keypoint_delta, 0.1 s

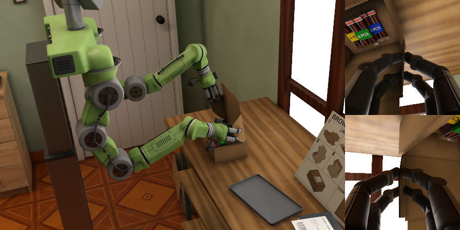R 190 924 1560, 75 44 49, -57 5 82, 0, tips 18 -9 145, 18 4 145, -18 6 146, -18 -6 146. L 128 876 1792, 32 95 3, 7 -5 100, 0, tips 19 7 146, 18 -5 146, -18 -5 146, -18 7 146. Base. Camera 1842, -4 46 89, 100 8 0

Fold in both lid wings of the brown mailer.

R491505512509495485512495487t500524486i500470480m500465476r500534476 L495503493504497505507497505t500475485i500534477m500535475r500467477 B500500500
